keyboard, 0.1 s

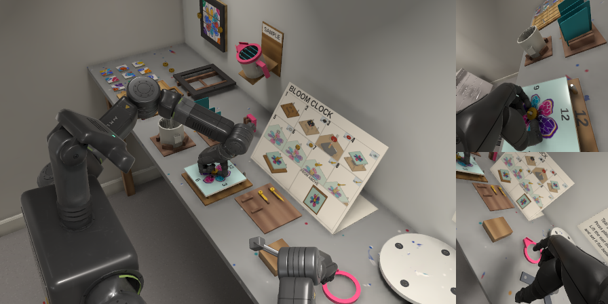R 174 846 573, 0 100 0, 56 0 83, 61, tips 15 -5 125, 15 99 125, 6 43 74, -10 41 65, -21 39 59. L -50 943 1057, 0 100 0, 86 0 -52, 14, tips 17 -26 107, 17 -67 108, 7 -43 74, -10 -40 66, -21 -39 60. Base. Camera 979, 0 63 78, 100 0 0

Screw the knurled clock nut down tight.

R> w1 L> q5
